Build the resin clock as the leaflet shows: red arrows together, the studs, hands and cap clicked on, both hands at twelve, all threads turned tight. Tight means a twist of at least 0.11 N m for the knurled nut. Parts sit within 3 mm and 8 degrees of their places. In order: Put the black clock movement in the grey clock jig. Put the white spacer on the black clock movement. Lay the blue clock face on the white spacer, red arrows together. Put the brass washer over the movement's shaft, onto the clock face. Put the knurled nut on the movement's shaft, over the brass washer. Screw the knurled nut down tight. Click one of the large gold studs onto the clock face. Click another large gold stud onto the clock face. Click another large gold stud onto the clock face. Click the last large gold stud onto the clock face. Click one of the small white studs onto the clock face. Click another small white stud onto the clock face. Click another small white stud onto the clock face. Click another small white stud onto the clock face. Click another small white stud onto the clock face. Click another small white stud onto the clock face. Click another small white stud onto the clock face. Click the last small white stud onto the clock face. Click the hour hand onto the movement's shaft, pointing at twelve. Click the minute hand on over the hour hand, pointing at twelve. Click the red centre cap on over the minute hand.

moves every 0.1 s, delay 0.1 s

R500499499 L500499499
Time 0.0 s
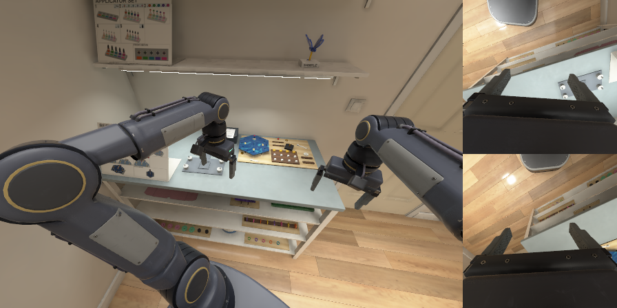C541 R577603318500600500415500552110e562536241 L486602345500600500415500552110e439539282 E532541

L497501502501499500500
L491503507502498499460
L482506516503497498460
L473510526504495498460
L466513534505494498460
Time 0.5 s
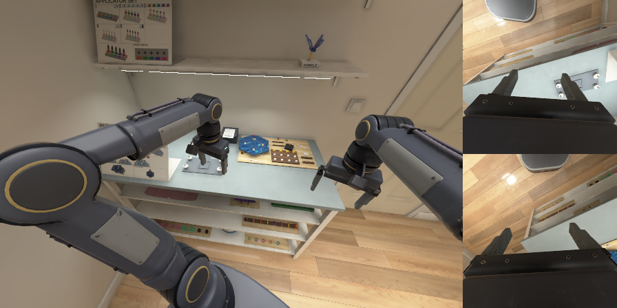C541 R577603318500600500415500552110e562537242 L481604351502600503413500549075e439539282 E532541

L464514537506494497460
L462514538507493497460
L462514538507493497461
R500500498 L461514538507493497500
L463514537507493498500
